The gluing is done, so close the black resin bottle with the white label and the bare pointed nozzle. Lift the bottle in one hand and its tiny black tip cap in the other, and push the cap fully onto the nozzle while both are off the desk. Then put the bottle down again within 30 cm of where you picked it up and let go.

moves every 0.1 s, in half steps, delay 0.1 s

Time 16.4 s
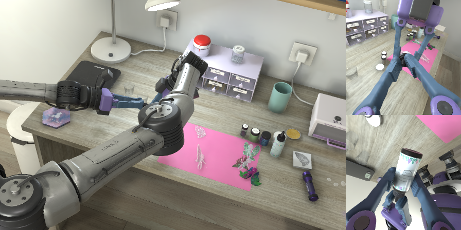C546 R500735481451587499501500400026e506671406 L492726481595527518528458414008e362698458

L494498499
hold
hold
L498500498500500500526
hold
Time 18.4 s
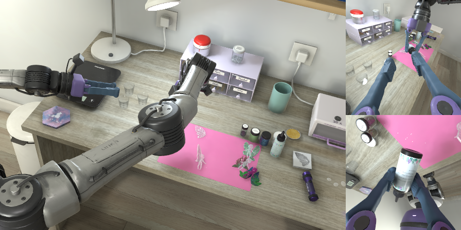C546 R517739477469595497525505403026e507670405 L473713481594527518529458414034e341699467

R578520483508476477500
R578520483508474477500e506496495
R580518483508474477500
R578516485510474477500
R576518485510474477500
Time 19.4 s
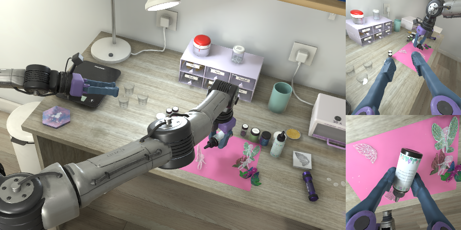C546 R554753468508599507565500424026e512673398 L473713481595527518528458414034e341698467

R502542502500500498500
R500534500
R498522500
R500512500
hold
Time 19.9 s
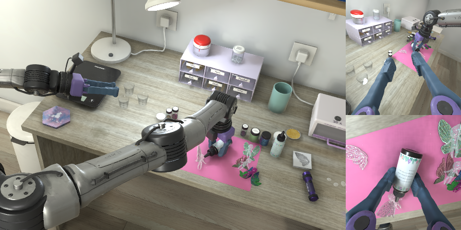C546 R555762468509599507566500425026e508681401 L473713481595527518529458414034e341698467

hold
hold
hold
R500500500500500500525
hold
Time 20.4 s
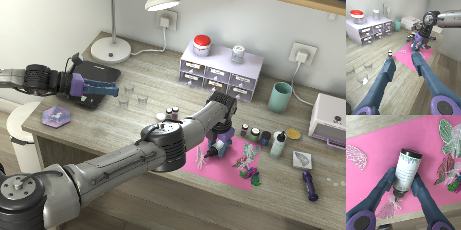C546 R555762468509599507566500425026e508681401 L473713481595527518528458414034e341698467

hold
hold
hold
hold
R500492500
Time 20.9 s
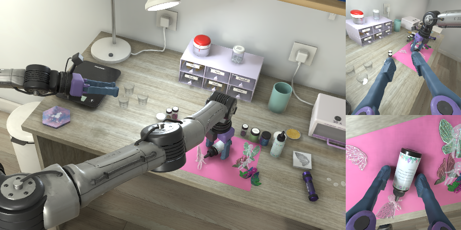C546 R555762468509599507566500425052e508681401 L473713481595527518528458414034e341698467

R500476500
R500458500
R500440500
R500428500
R500422500
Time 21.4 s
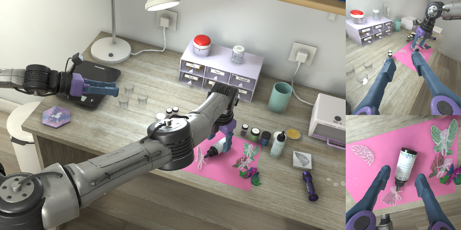C546 R555754469509599508566500425052e512675398 L473713481595527518528458414034e341698467

R500432500
R500448500
R500468500
R500486500
hold
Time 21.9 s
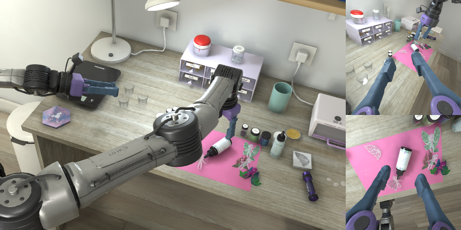C546 R555737468509599507566500425052e515665394 L473713481595527518528458414034e341698467

hold
hold
hold
hold
hold
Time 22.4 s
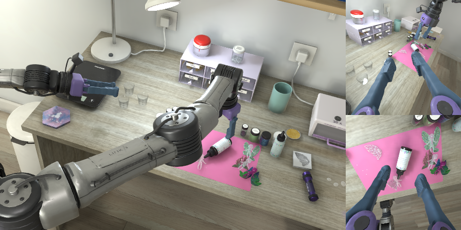C546 R555737469509599507566500425052e515665394 L473713481595527518528458414034e341698467

hold
hold
hold
hold
hold
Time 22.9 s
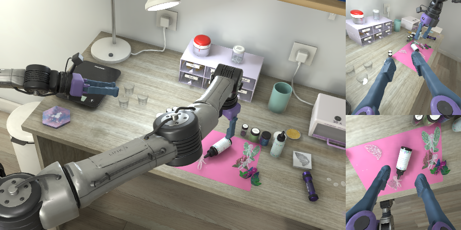C546 R555737469509599507566500425052e515665394 L473713481595527518528458414034e341698467

done
